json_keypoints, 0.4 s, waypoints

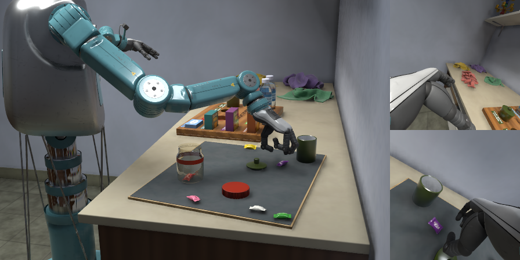R 593 -464 51, 0 0 -100, 53 -85 0, 19, tips 16 23 107, 17 72 107, 7 43 74. L 429 430 247, 71 -41 -57, -50 -86 0, 96, tips 15 12 123, 21 -106 124, 4 -106 125. Base. Camera 4 -1550 484, 29 92 -28, 95 -30 -2
{"right": {"points": [592.4, -464.0, 171.4, 582.3, -447.5, 51.3, 603.1, -481.0, 51.4], "thumb": [16.5, 22.9, 107.1], "index": [17.0, 71.6, 107.4], "middle": [6.5, 43.1, 73.7]}, "left": {"points": [343.9, 479.6, 315.2, 399.9, 380.1, 246.5, 458.3, 480.3, 246.8], "thumb": [15.2, 12.0, 123.1], "index": [21.2, -105.7, 124.2], "middle": [4.1, -106.2, 125.3]}, "base": [0.0, 0.0, 0.000]}

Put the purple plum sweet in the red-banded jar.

{"right": {"points": [596.4, -460.6, 169.2, 585.5, -443.5, 49.2, 607.5, -478.2, 49.3], "thumb": [16.9, 21.0, 107.4], "index": [17.0, 72.0, 107.3], "middle": [6.5, 43.2, 73.8]}, "left": {"points": [343.9, 479.7, 315.2, 399.9, 380.2, 246.5, 458.3, 480.5, 246.8]}}
